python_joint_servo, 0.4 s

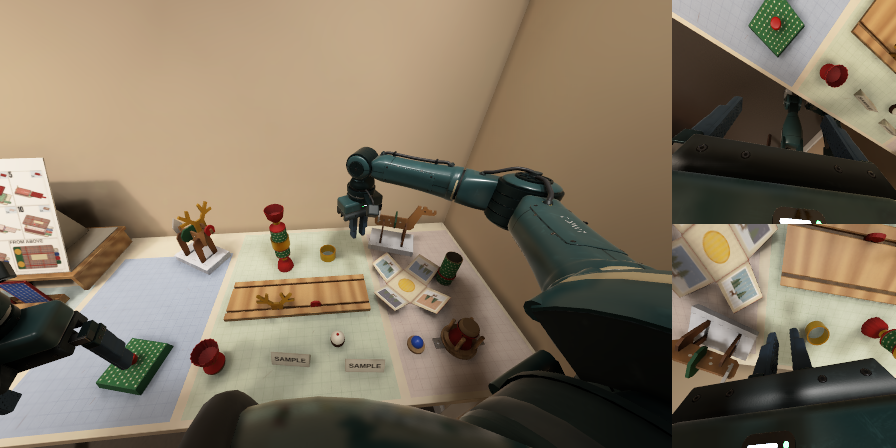R joints 78 47 -81 83 82 -89 32, 529 -285 137, 0 0 -100, -5 100 0, 17. L joints 86 67 -78 130 -86 97 -116, 340 247 218, 0 0 -100, 0 -100 0, 110. Torso joints 421. Base. Head -24 39. Camera 108 -34 560, 71 -31 -63, -40 -92 0
right.servo_j([1.364, 0.818, -1.417, 1.442, 1.428, -1.556, 0.563])
right.gripper.move(0.017)
left.servo_j([1.492, 1.164, -1.367, 2.277, -1.508, 1.691, -2.028])
left.gripper.move(0.110)
torso.move(0.421)
base.move(0.000, 0.000, 0.000)
head.move(-0.411, 0.680)

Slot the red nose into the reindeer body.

right.servo_j([1.328, 0.799, -1.430, 1.559, 1.411, -1.533, 0.398])
head.move(-0.410, 0.680)
